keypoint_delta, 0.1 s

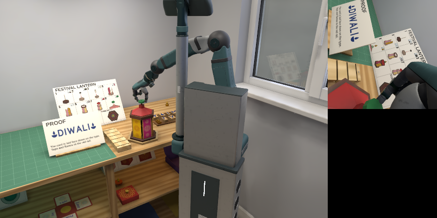R -142 489 1390, 4 98 21, -95 -3 30, 24, tips 15 15 124, 15 65 126, 7 44 65. Base. Camera 729, -1 37 93, 100 1 0

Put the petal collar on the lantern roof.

R500505500485500505514501496t500507499i501493498m500500499 B500500500
